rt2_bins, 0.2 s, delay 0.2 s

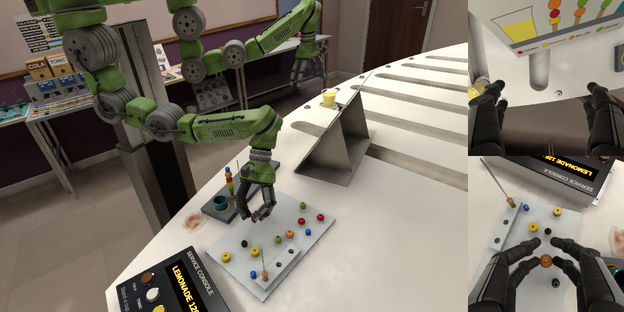R 556 -188 75, 8 -54 -84, -99 -13 -1, 14, tips 18 -15 146, 18 15 146, -18 18 147, -18 -19 147. L 448 442 241, 0 0 -100, -28 -96 0, 126, tips 18 74 147, 18 -74 147, -18 -74 147, -18 74 147. Base. Camera 881 -604 595, -55 65 -52, 80 58 -14

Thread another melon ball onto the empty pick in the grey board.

0 106 145 152 129 128 130 222 128 128 128 128 128 128 128 127 128 128 128 128 128 128 128 128 128 128 0 128 128 128 128 128 128 128 128 128 128 128 128 128 128 128
